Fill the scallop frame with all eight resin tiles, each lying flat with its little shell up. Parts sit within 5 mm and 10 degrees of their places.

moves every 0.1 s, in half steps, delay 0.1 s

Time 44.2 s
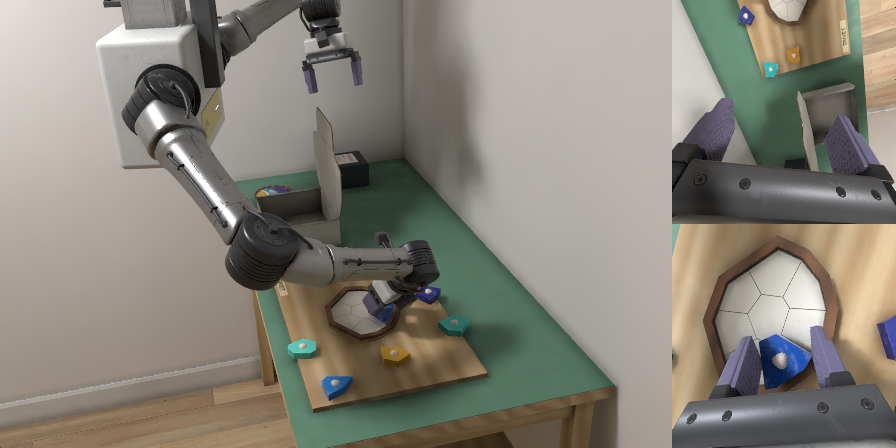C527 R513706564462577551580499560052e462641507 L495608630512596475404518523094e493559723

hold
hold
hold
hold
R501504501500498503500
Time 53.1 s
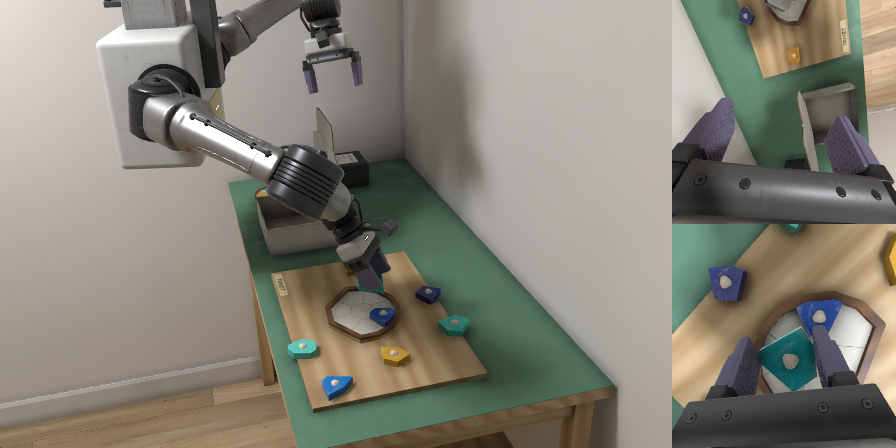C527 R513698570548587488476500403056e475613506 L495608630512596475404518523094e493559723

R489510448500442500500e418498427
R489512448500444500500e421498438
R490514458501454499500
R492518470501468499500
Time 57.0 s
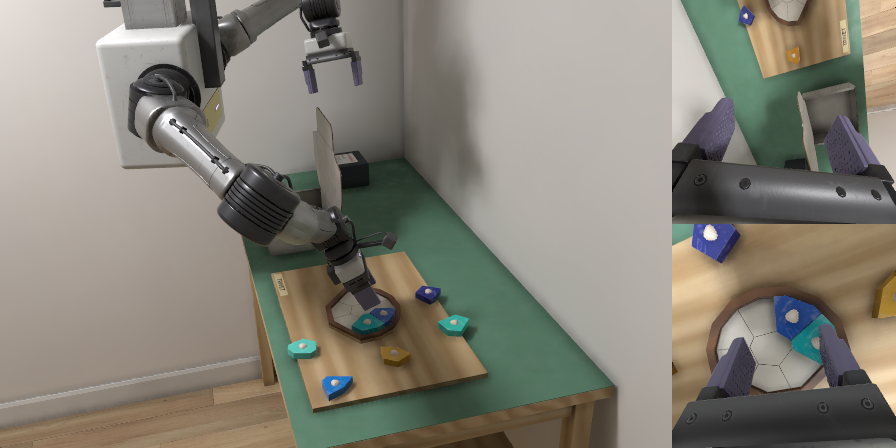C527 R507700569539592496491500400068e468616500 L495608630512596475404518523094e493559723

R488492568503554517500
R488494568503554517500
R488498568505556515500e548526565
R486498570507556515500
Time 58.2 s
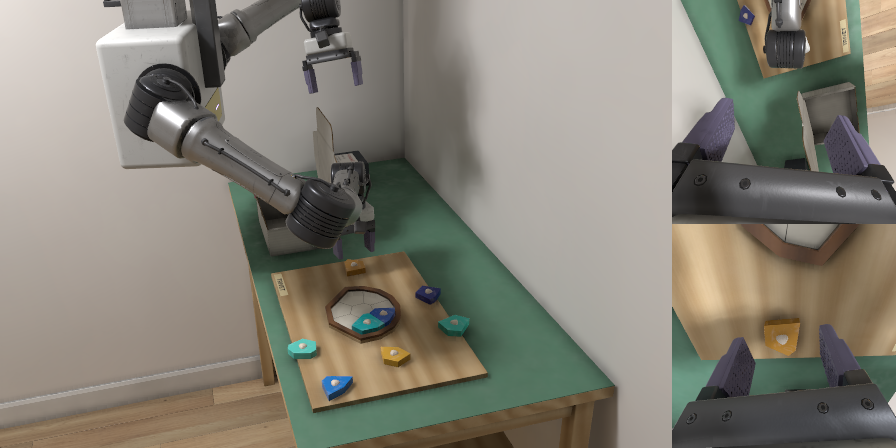C527 R500702615501600497403500475068e486640536 L495608630512596475404518523094e493559723

R496518530507524501500
R499508513504510501500
hold
hold
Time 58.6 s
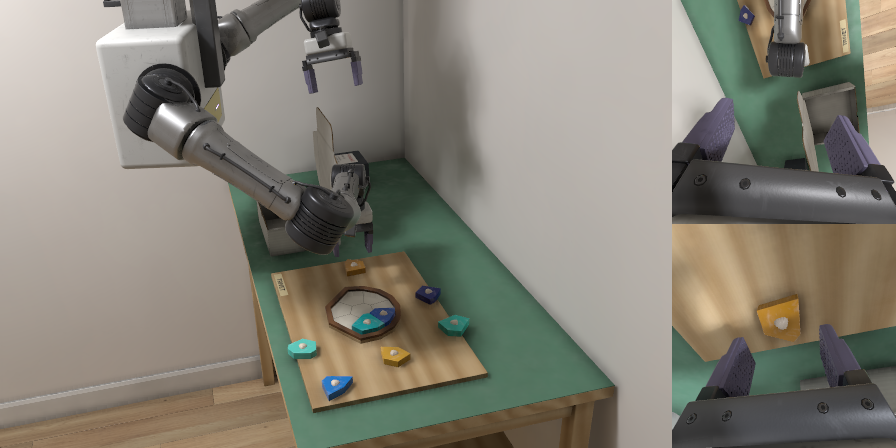C527 R500704618500600500401500483068e485643538 L495608630512596475404518523094e493559723

hold
R503524503500498500493
R504546504500498500491
R502546504e496514510
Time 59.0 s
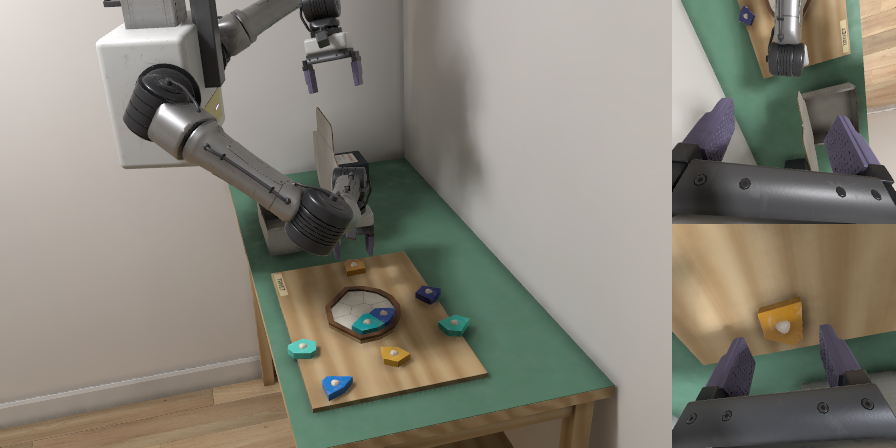C527 R500710618500600500402500482068e485645540 L495608630512596475404518523094e493559723

R500534500
R501520499501500499489
R500512500
hold
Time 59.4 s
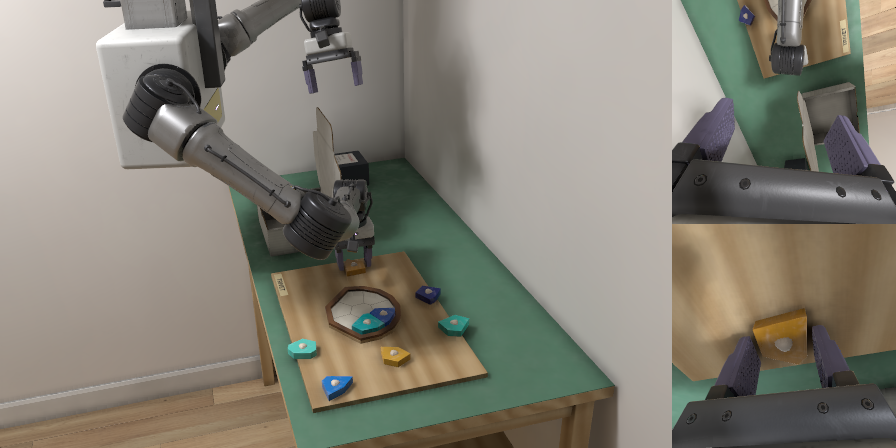C527 R500715618500600500402500482056e484647540 L495608630512596475404518523094e493559723

hold
R500500500500500500481
hold
hold
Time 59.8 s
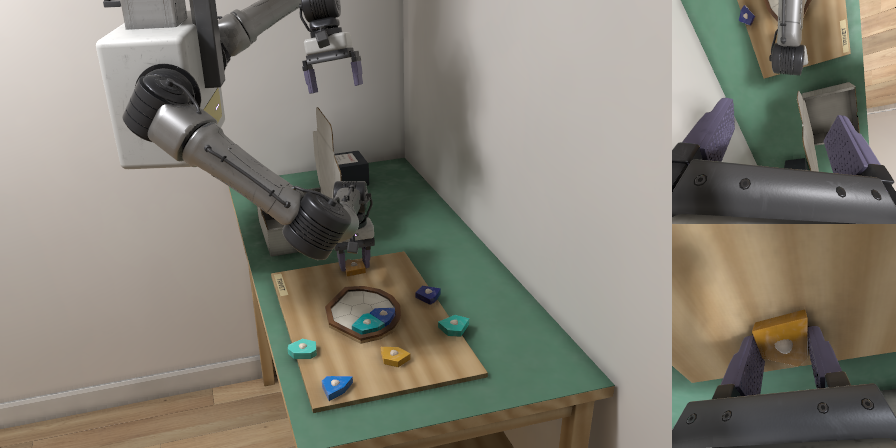C527 R500715618500600500402500482045e484647541 L495608630512596475404518523094e493559723

hold
R500498500
R500488500
R500474500
R501456499
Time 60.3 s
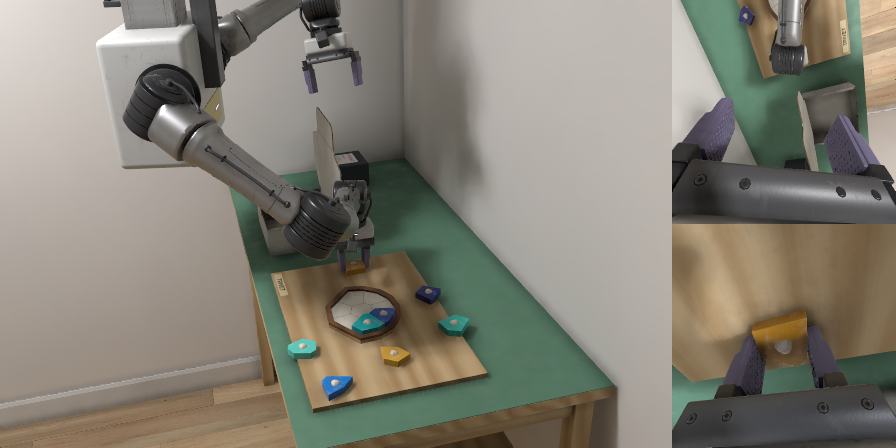C527 R500712618500600500402501482045e484646540 L495608630512596475404518523094e493559723

R500444500
R500460500
hold
hold
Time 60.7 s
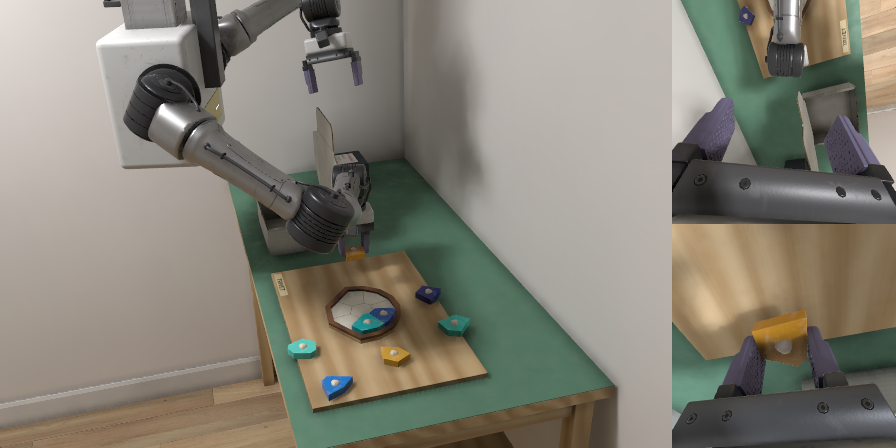C527 R500704618500600500402500482045e486642539 L495608630512596475404518523094e493559723

hold
R498486479500492500500
R497474453500484500500
R495476424500474500500
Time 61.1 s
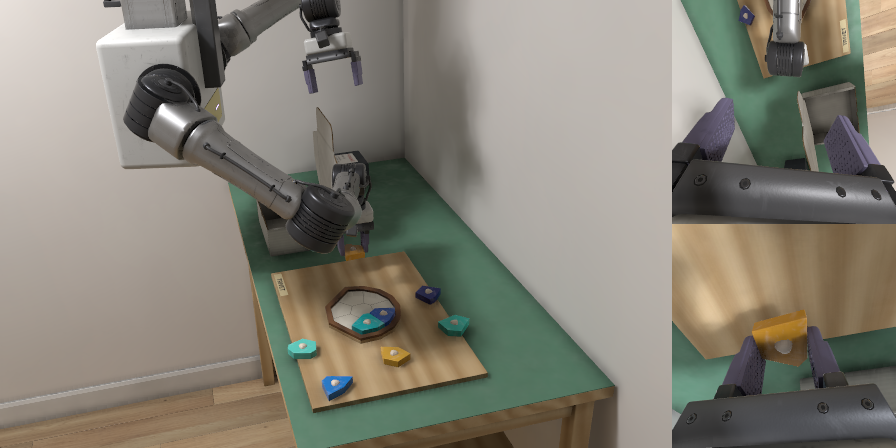C527 R500702615500600500402500478045e485640534 L495608630512596475404518523094e493559723

R493486405499468501500
R492494398499464501500
R492496398500464500500
R492500398500464500500e454458420
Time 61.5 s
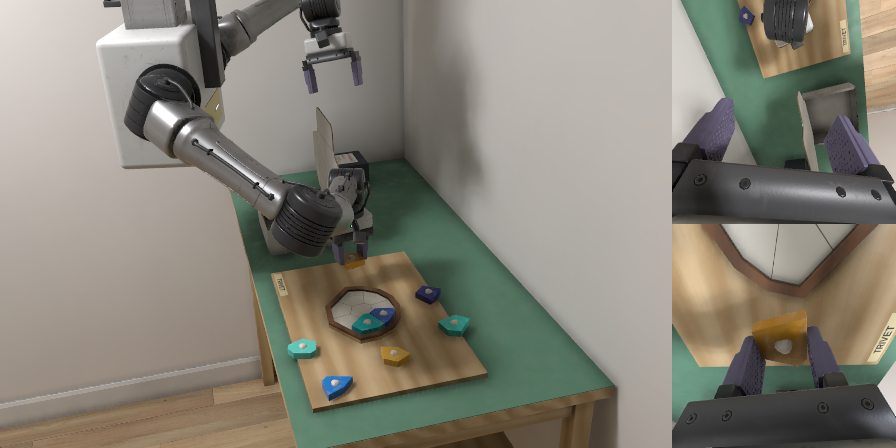C527 R498699595500600500411500455045e477632515 L495608630512596475404518523094e493559723

R493504397500464500500e450458425
R495508398500464500500e446464432
R492514401500466500500e443472441
R494522420499472499500e454480456
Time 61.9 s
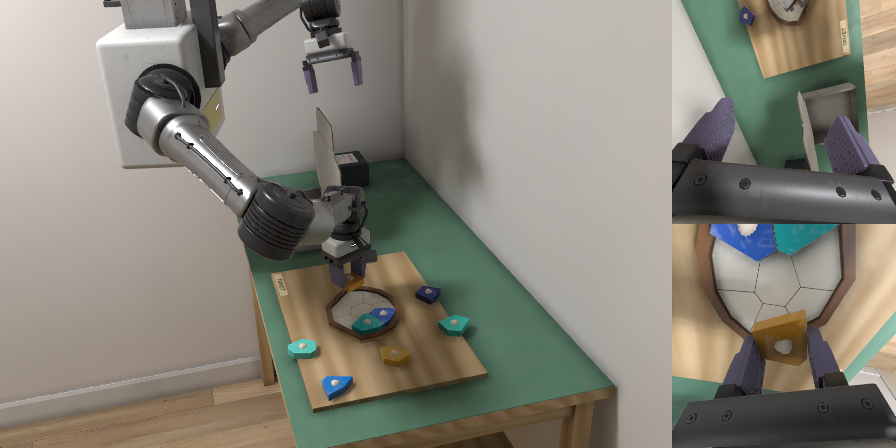C527 R496701569500600500429500430045e465624500 L495608630512596475404518523094e493559723

R496528444499480499500
R499528472
R500522492499498501500
R500510500
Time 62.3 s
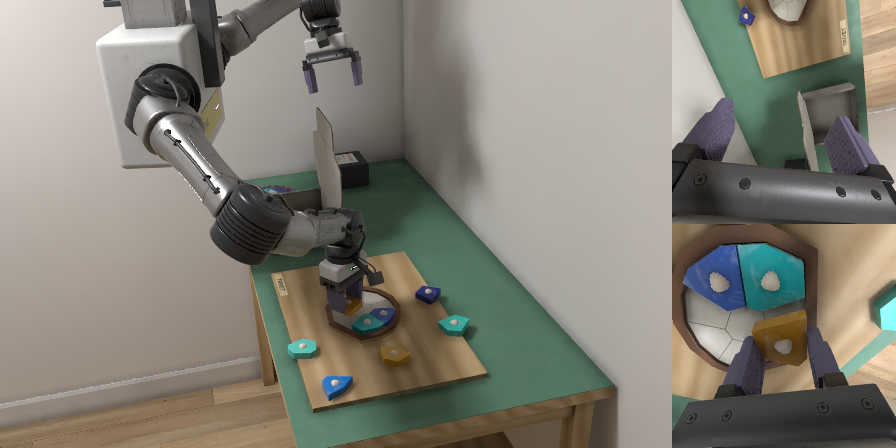C527 R495707561500600500435500424045e461624497 L495608630512596475404518523094e493559723

R500502500500500500500
hold
hold
hold
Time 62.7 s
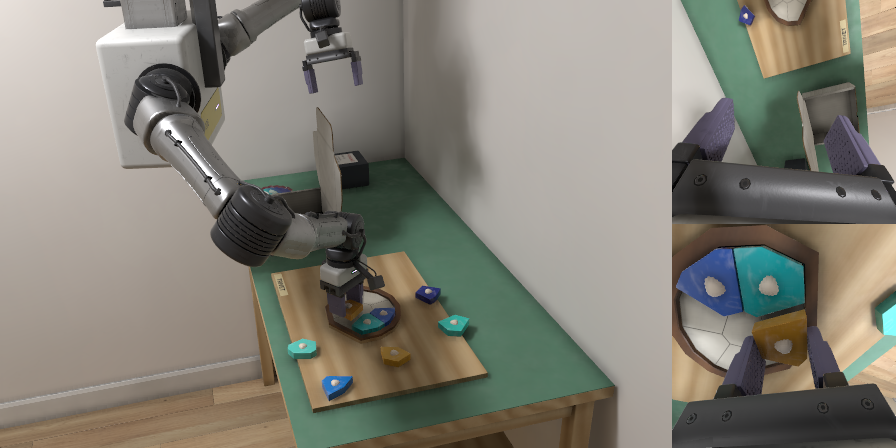C527 R495707561500600500435500424045e461624497 L495608630512596475404518523094e493559723

R499504501500498500500
R499508501
R499510501
R500510500
R500510500
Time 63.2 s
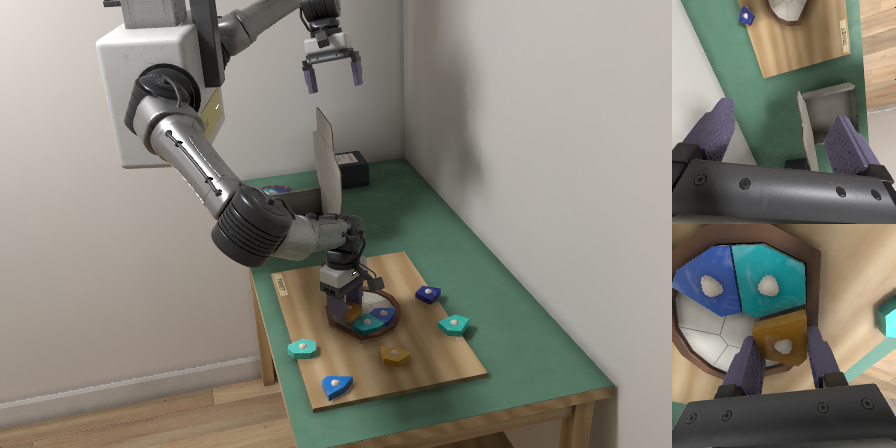C527 R495709562500600500436500423045e461625498 L495608630512596475404518523094e493559723

R500510500
R500510500
R500510500
R500508497
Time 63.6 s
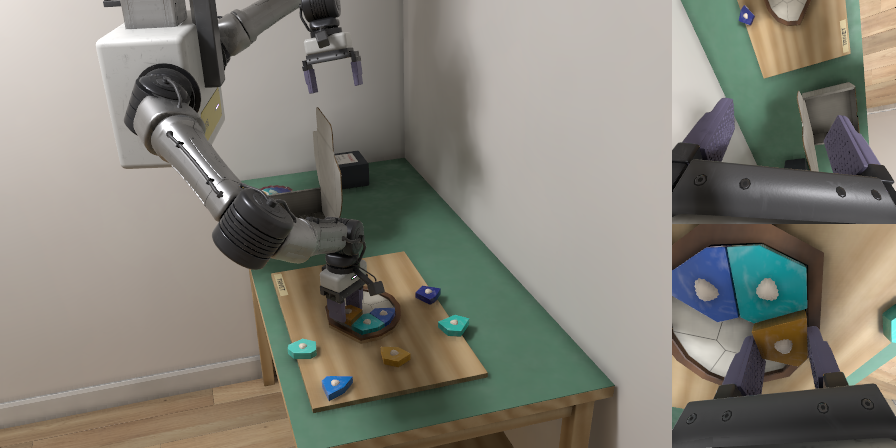C527 R495711562500600500436500423045e461626498 L495608630512596475404518523094e493559723

R498506493
R500504494
R499504499
R500504500
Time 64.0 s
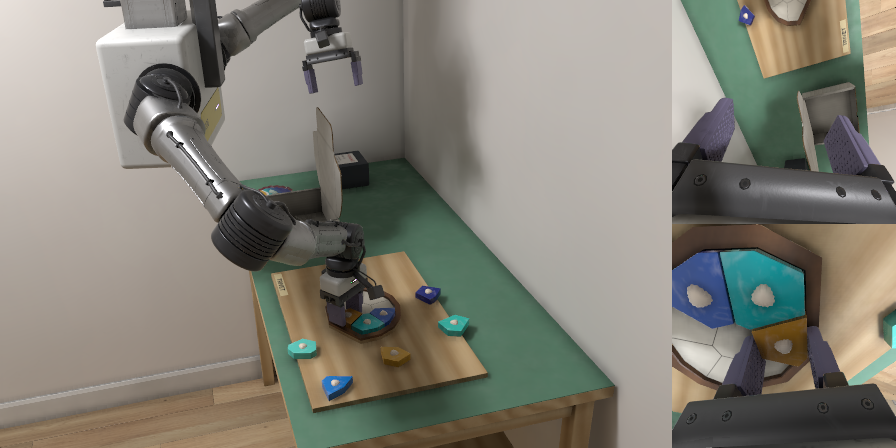C527 R495712561500600500436500423045e461626498 L495608630512596475404518523094e493559723

R500502500
hold
hold
R500500500500500500510
R500500500500500500505
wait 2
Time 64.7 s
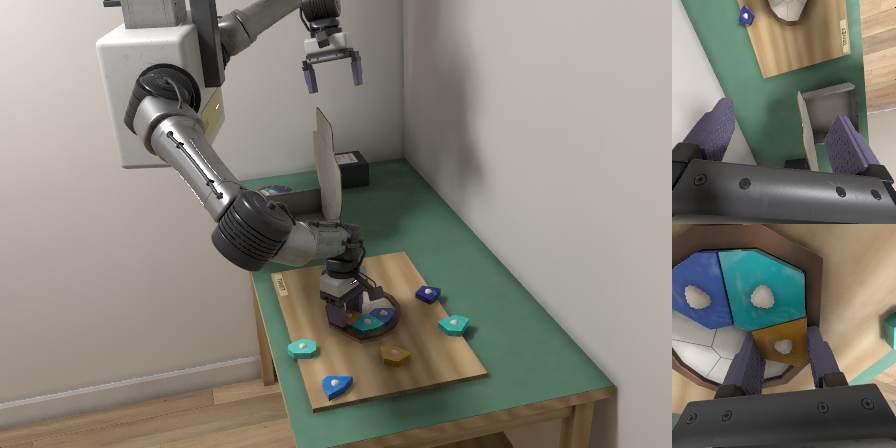C527 R495713561500600500436500423046e461626498 L495608630512596475404518523094e493559723

hold
hold
hold
hold
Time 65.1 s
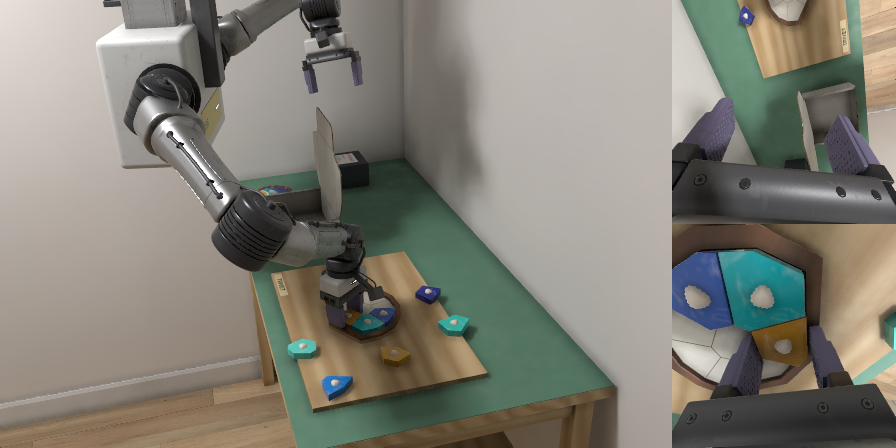C527 R495713561500600500436500423050e461626498 L495608630512596475404518523094e493559723

R500488500
R500468500
R503460497500506500515
R507468493500518500500
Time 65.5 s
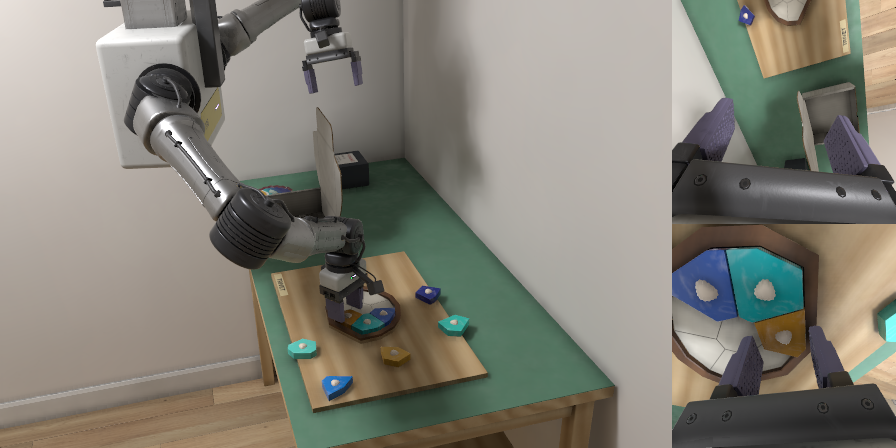C527 R495707561500600500435500424050e460624497 L495608630512596475404518523094e493559723

R510480487500534500500
R515486481500548500500
R518488478500554500500
R519490477500556500500
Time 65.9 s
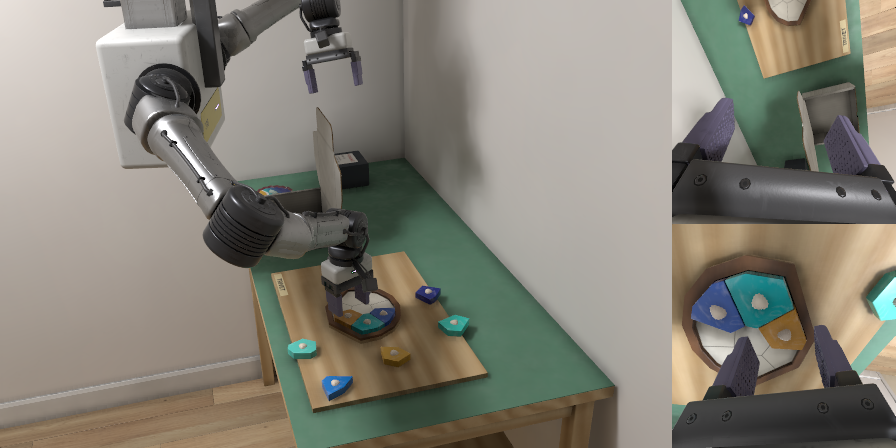C527 R498703557500600500414500450065e457623495 L495608630512596475404518523094e493559723

R518492476501558501500e491492492
R516492477500558500500
R518492478500556500500
R518494478500556500500
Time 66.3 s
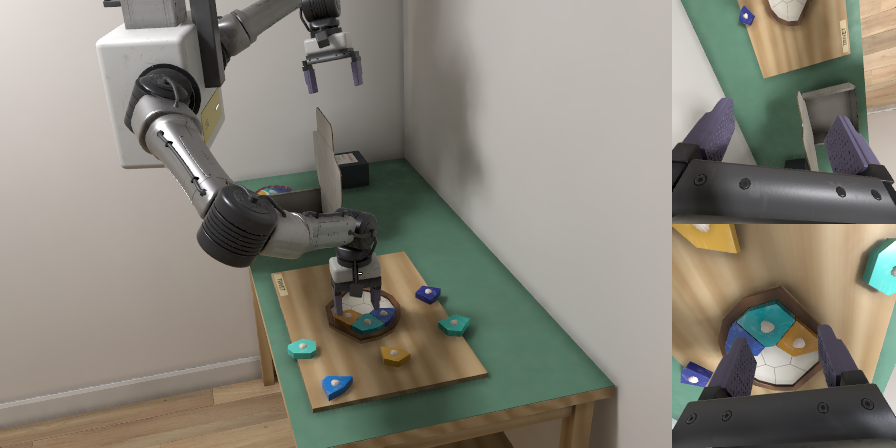C527 R502701551500600500400500497065e455622493 L495608630512596475404518523094e493559723

R518494476500558500500
R519494477500558500500
R518496478500556500500
R518498478500556500500
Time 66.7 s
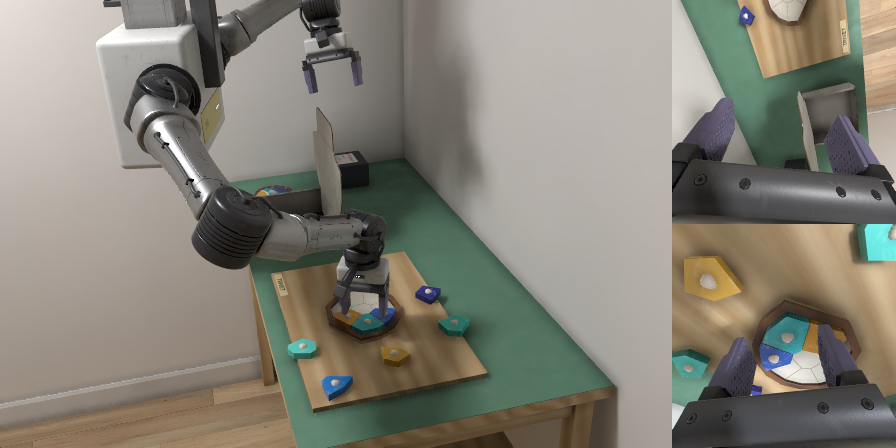C527 R506700546500600500408500540065e454622492 L495608630512596475404518523094e493559723

R518498478500556500500
R519498477500556500500e500492497
R519498477500558500500e500492497
R519498477500558500500
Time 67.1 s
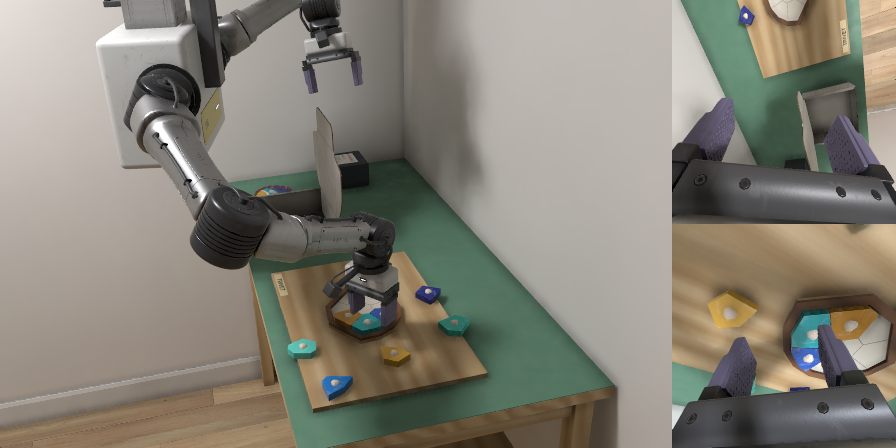C527 R510700541500600500430500571065e453621492 L495608630512596475404518523094e493559723

R516500477500556500500
R516502477500556500500
R519502477500558500500
R519502477500558500500
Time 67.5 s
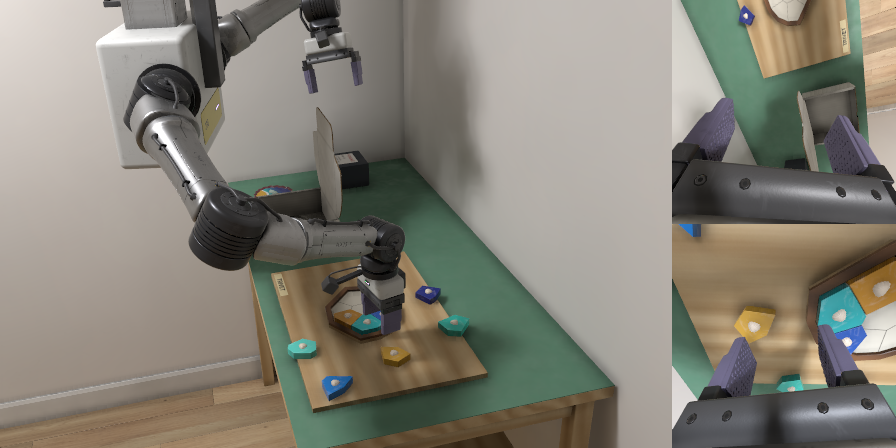C527 R513700536500600500467500594065e453622492 L495608630512596475404518523094e493559723

R518504478500556500500
R518506478500556500500
R518506478500558500500
R519506477500558500500
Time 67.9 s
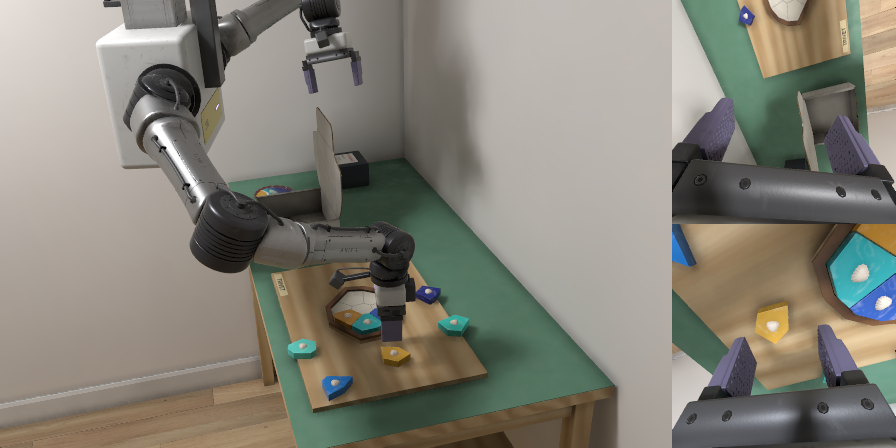C527 R517701531500600500511500599065e453623492 L495608630512596475404518523094e493559723

R516508480500550500500
R511514486500538500500e507502504
R507514490499524499500
R504506496
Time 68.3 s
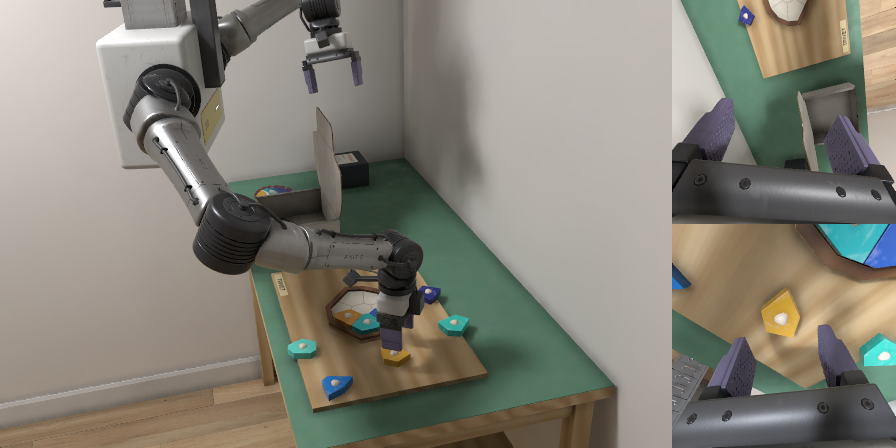C527 R520704528500600500540500592065e454624493 L495608630512596475404518523094e493559723

R501502499500502500500
hold
hold
R500524500500500500493
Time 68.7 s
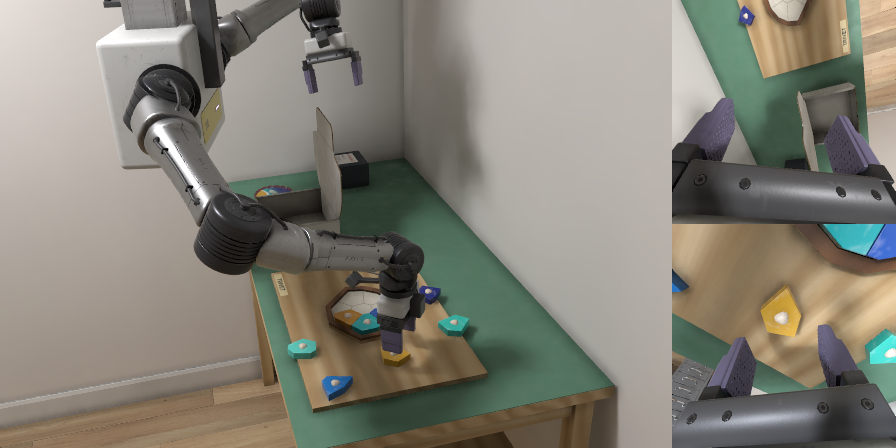C527 R520704527500600500541500591065e454624493 L495608630512596475404518523094e493559723

R500546500500500500491
R499546501
R501532501500498500490
R501522499
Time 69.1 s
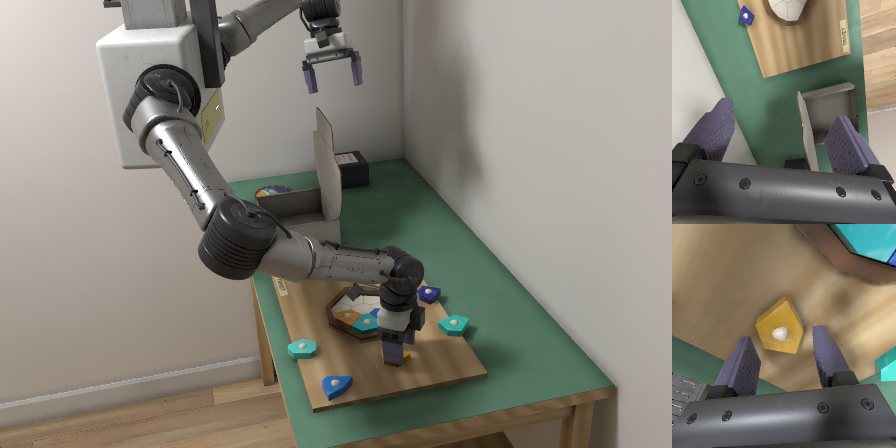C527 R520713528500600500540500592054e455629495 L495608630512596475404518523094e493559723

R500512500
hold
hold
R500500500500500500480
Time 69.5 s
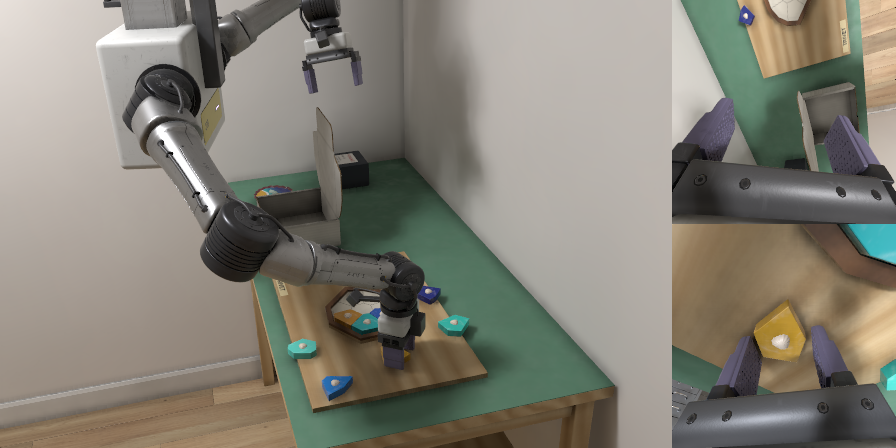C527 R520714528500600500540500592050e455630496 L495608630512596475404518523094e493559723

hold
hold
hold
R500498500
R500488500
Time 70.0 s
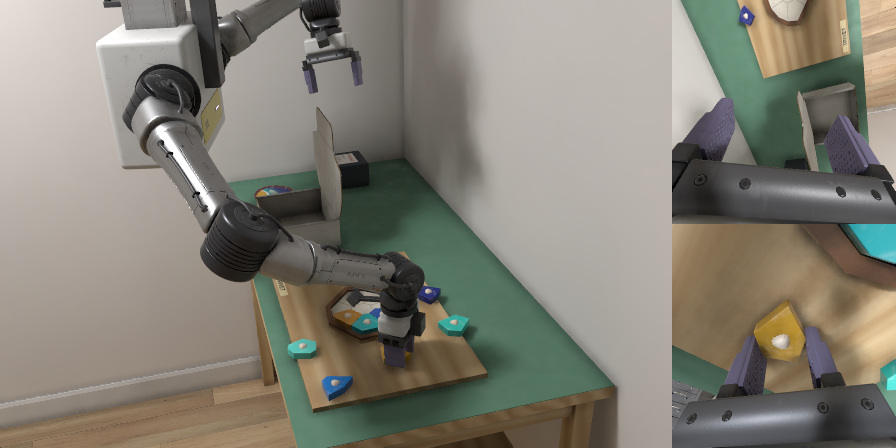C527 R520714528500600500540500592042e455630496 L495608630512596475404518523094e493559723

R500474500
R500456500
R500444500
R500462500
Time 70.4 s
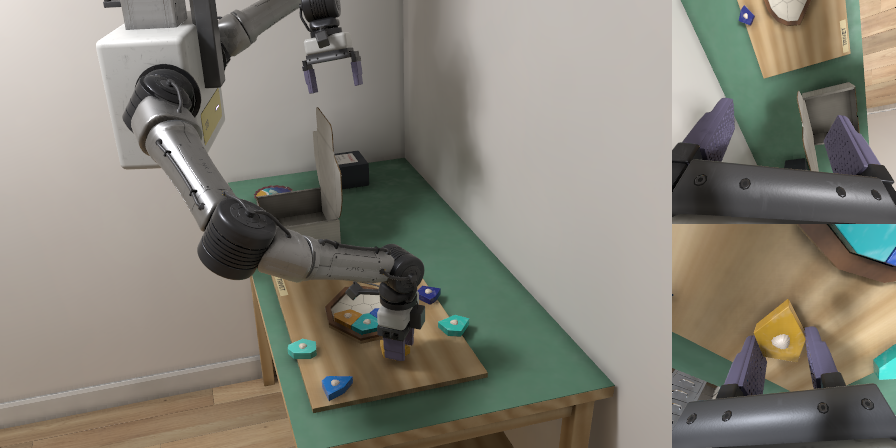C527 R520707528500600500540500592042e454626493 L495608630512596475404518523094e493559723

R500488500
hold
hold
hold
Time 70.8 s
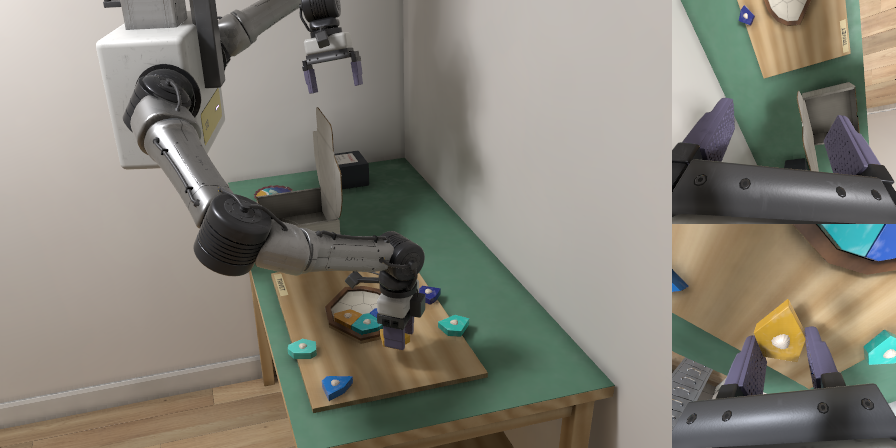C527 R520704528500600500540500592042e454625493 L495608630512596475404518523094e493559723

hold
R493490510500490500500
R486480520500476500500
R481480532500462500500
